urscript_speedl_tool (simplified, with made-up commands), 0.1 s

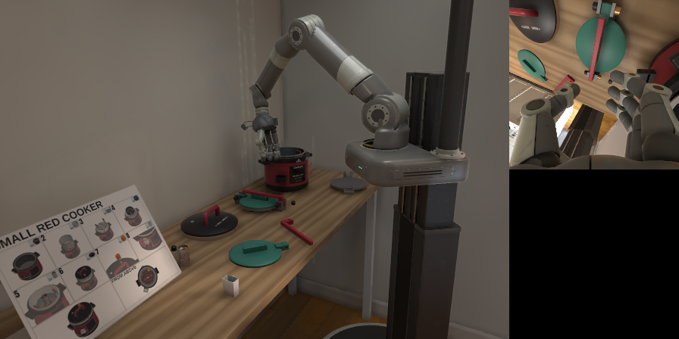R 33 390 1550, 6 93 -36, 38 31 87, 50, tips 0 -38 176, 30 36 178, 0 35 178, -30 36 178. Base. Camera 607, -1 28 96, 100 5 0

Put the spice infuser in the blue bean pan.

speedl(in_tool([0.031, -0.255, 0.135, -0.08, 0.09, 0.81]), a=5)
rq_move(172)
set_thumb([0.000, 0.000, 0.000])
set_index([0.000, 0.000, 0.000])
set_middle([0.000, 0.000, 0.000])
set_ring([0.000, 0.000, 0.000])
set_base([0.000, 0.000, 0.00])
